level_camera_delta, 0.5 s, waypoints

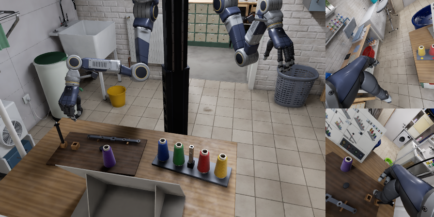R -416 667 922, 1 100 0, -17 0 -99, 16, tips 15 25 124, 16 69 125, 6 43 74, -10 40 66, -21 39 60. L 447 460 972, 0 100 0, -26 0 97, 96, tips 15 12 123, 21 -106 124, 4 -106 125, -13 -107 122, -28 -104 102. Base. Camera 1756, -2 57 82, 100 4 0

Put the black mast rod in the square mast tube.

R378525525500503501502t500499500i500501500m500500500r500500500l500500500 L499500500 B500500500
